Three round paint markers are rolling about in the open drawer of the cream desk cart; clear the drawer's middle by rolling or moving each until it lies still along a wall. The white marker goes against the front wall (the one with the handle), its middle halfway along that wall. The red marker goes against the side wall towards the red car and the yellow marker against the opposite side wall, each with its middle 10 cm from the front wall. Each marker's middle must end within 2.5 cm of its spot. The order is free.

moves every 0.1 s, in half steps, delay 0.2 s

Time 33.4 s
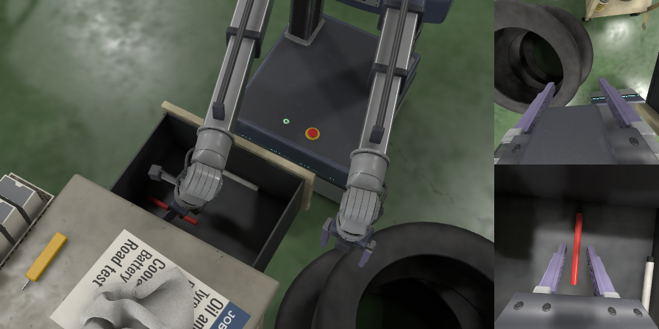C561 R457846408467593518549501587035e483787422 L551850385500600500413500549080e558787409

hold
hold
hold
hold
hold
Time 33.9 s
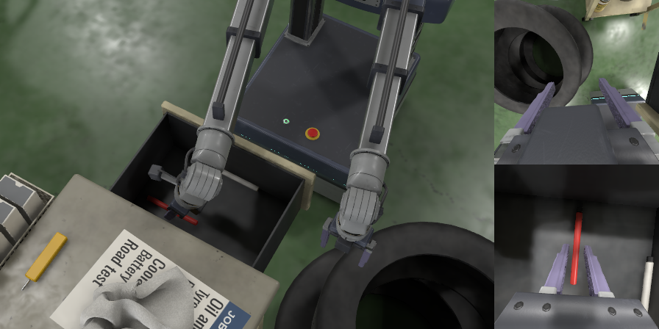C561 R457846408467593518549500587017e483787422 L551850385500600500413500549080e558787409

hold
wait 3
R500492502 L500492502
R500480502e500484498 L500480502e500484500
R500468502e498470498 L500466502e500470500
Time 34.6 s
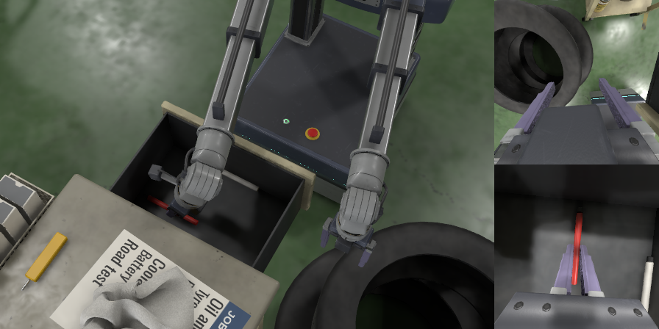C561 R457846408467593518549500587010e483787422 L551850385500600500413500549080e558787409

R500462502e498464498 L500462502e500464500
R498470502e498474498 L500470502e500474500
hold
hold
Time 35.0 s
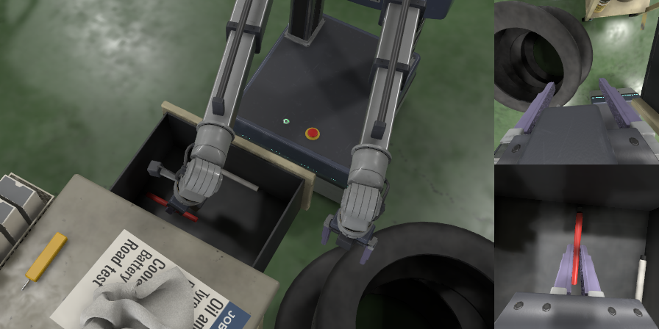C561 R457840408467593518549500587010e483781422 L551844385500600500413500549080e558781409

hold
hold
R501496504500488500500
R500496508502474498500
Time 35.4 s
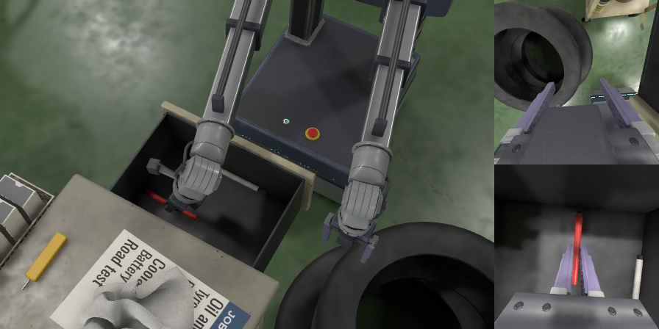C561 R457839408467593518549500587010e483781422 L551844385500600500413500549080e558781409

R499496516502456498500
R496496521502442500500
R495496526502436500500
R493496524502434500500
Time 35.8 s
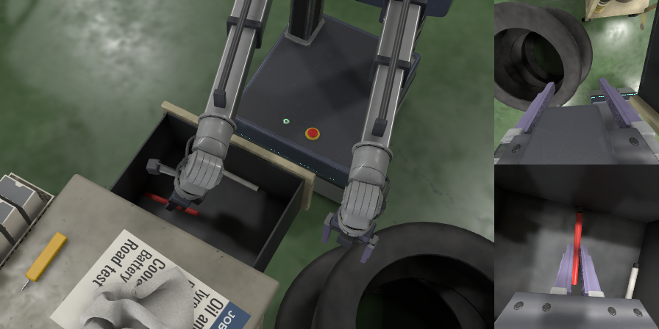C561 R457839410465593511528499596010e485781430 L551844385500600500413500549080e558781409

R493498524502436500500
R493498524502434500500
R491496524502436502500
R489496527502434502500
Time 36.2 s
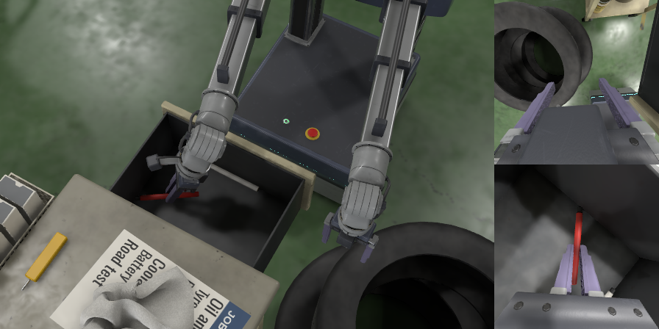C561 R455839415463593496481497598010e484781444 L551844385500600500413500549080e558781409

R491496526502434502500
R493498524502436502500
R492498522502442502500
R494498520502450502500
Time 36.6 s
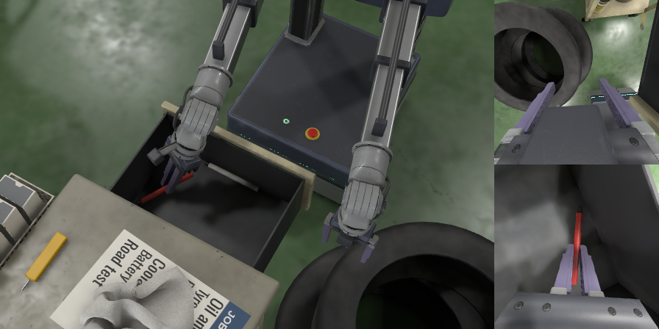C561 R453839420468593481438495578010e480781458 L551844385500600500413500549080e558781409

R495496515500462502500
R496496511500474500500
hold
R498498502500496500500
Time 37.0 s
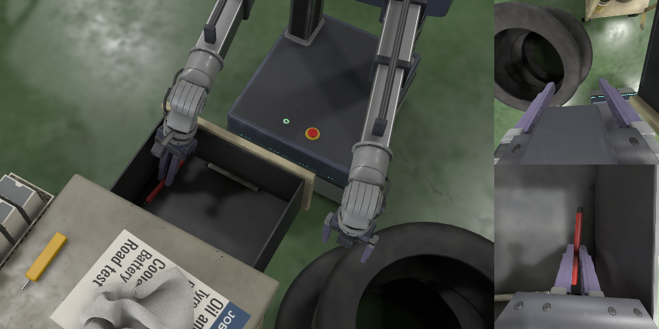C561 R452839423474593472416493554010e476781465 L551844385500600500413500549080e558781409

hold
hold
hold
R500508502e500510498 L500506500e500510500
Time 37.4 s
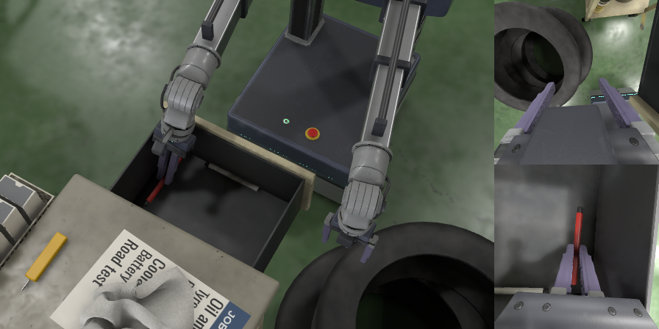C561 R452839424476593471414493551010e476781466 L551844385500600500413500549080e558781409

R500522502e500524498 L500522500e500524500
R500534500e500534498 L500532500e500534500
R500530500e500532498 L500530502e500532500
R500516502e500518498 L500514502e500518502
Re500504500 Le500504500
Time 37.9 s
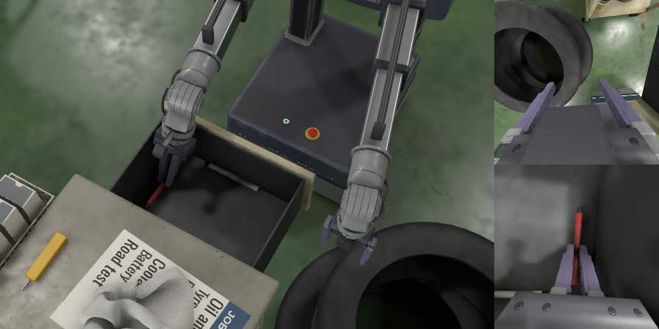C561 R452844424476593471414493551010e476787465 L551849384500600500413500549080e558787409

hold
hold
hold
R500500502500500500525
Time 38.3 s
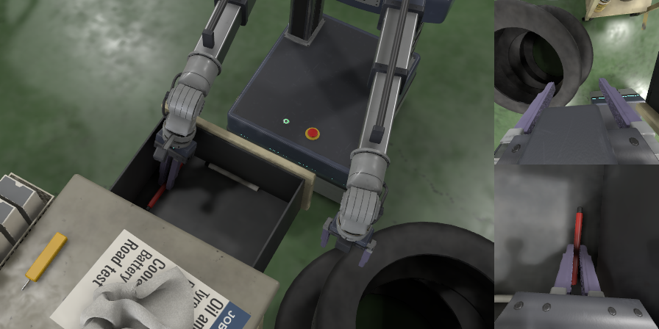C561 R452845424475593471414493551010e476787465 L551850385500600500413500549080e558787409

hold
hold
hold
hold
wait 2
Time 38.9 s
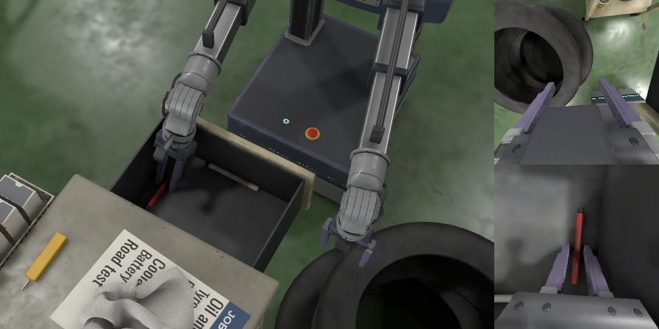C561 R452845424476593471414493551035e476787465 L551850385500600500413500549080e558787409

hold
R500498502503500505500
R500494502508500517500
R502488500510500527500
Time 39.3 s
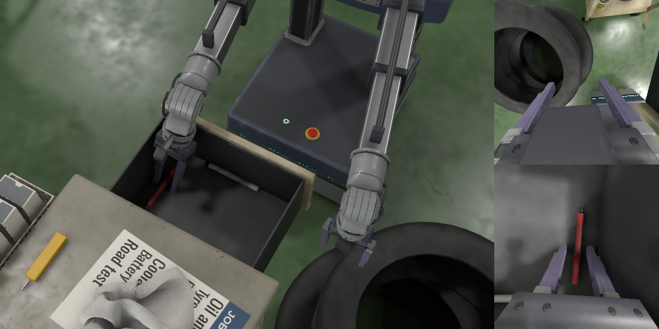C561 R452845424475593472414493551035e476787465 L551850385500600500413500549080e558787409

R505484497510500527500
R513486493508500521500
R527490484
R535496480498500502500
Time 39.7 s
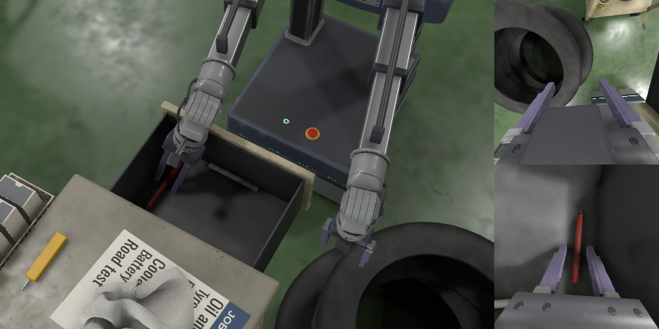C561 R453843423459589479417474550035e486787461 L551850385500600500413500549080e558787409

R538500478495500495500
R529506484491500486500
R516512490489500476500 L498498502
R500510502488500472500
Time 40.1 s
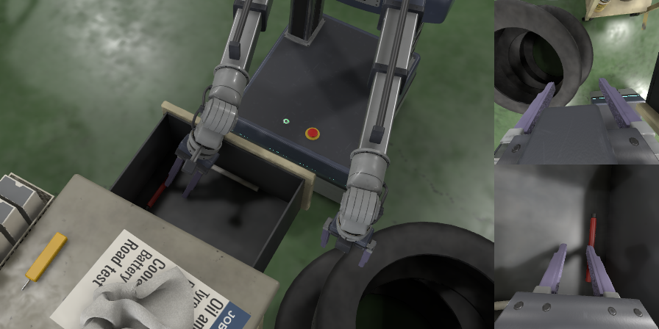C561 R460843418462589476416478550035e490787458 L551850385500600500413500549080e558787409

R488506509492500479500
R478500513496500491500
R473498516
R469498519
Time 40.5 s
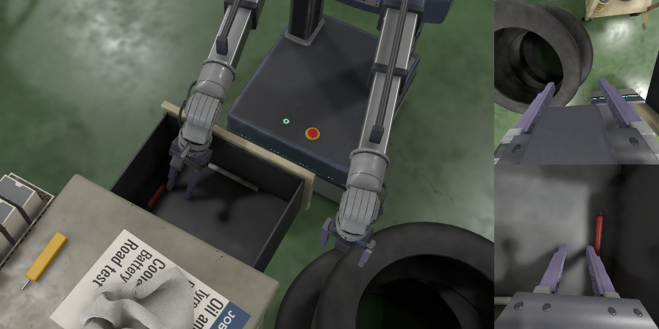C561 R459845419475592471415493551035e482787462 L551850385500600500413500549080e558787409

R471498518
R475498516
R480498510
R485496507
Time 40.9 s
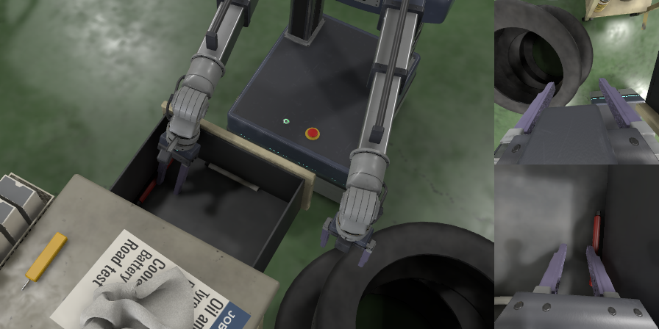C561 R453845423475592471414493551035e477787465 L551850385500600500413500549080e558787409

R495498503
R504498499
R513498495
R517496492
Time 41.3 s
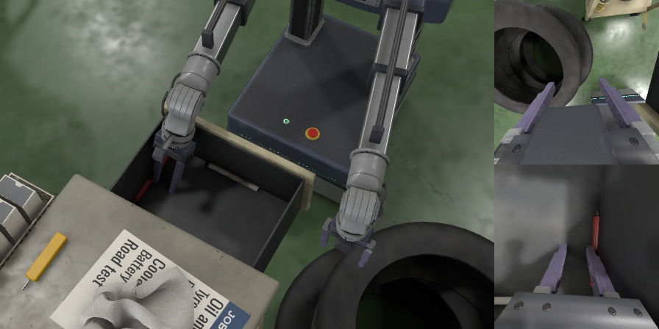C561 R451845423475592471414493551035e476787465 L551850385500600500413500549080e558787409

R511496496
hold
hold
hold
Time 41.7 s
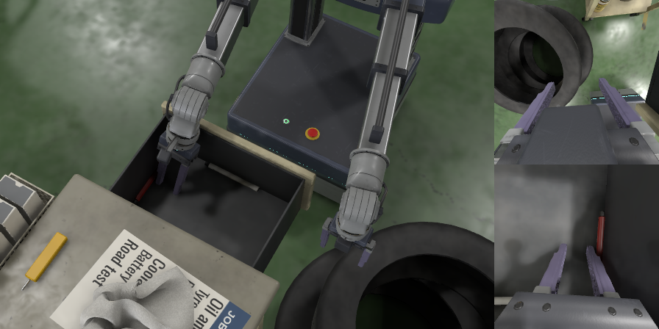C561 R454845422474592471415493551035e478787464 L551850385500600500413500549080e557787409

R500492502 L500492500
R500482502e498484500 L500482500e500484500
R500468502e498470500 L500468502e500470500
R500456502e500460500 L500456502e500460502
R500444502e503454503 L500444502e500454500
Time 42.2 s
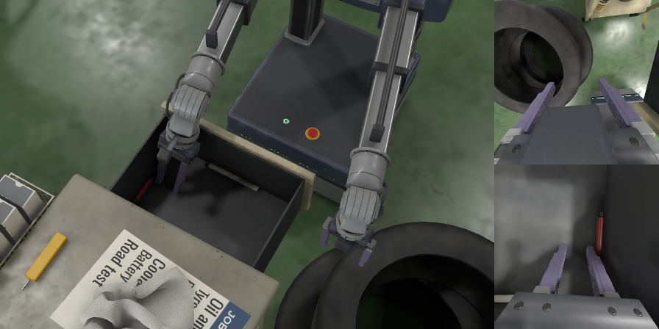C561 R454842422475592471415493551035e478784464 L551847385500600500413500549080e557784409

R500440500e503454505 L500438502e500454500
R500440500e503454503 L500440502e500454500
R500440500e503454503 L500438500e500454500
R500444502e500454502 L500440500e500454500
